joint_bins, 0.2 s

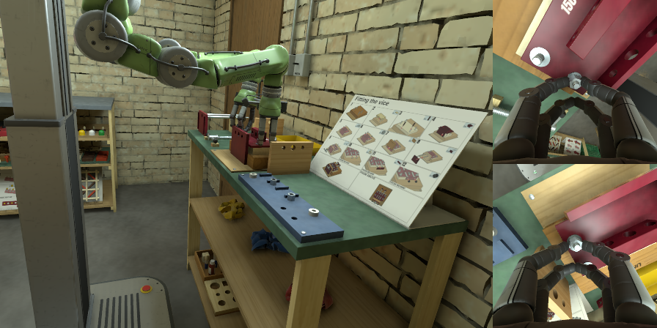R joints -9 -14 76 43 145 124 80, 520 -94 946, 5 15 -99, 38 91 16, 15, tips 17 -16 146, 18 15 146, -18 5 141, -18 -5 140. L joints -11 -5 83 18 55 -134 100, 492 91 947, -19 -6 -98, -78 -60 18, 12, tips 19 13 145, 18 -15 145, -18 -5 145, -18 5 145. Torso joints 778. Base. Camera 92 -975 1153, 37 88 -29, 93 -36 8

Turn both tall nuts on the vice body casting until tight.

128 130 125 130 124 133 153 0 128 128 128 128 128 128 128 128 128 128 128 128 128 132 123 131 129 124 104 0 128 128 128 128 128 128 128 128 128 128 128 128 128 128 128 128
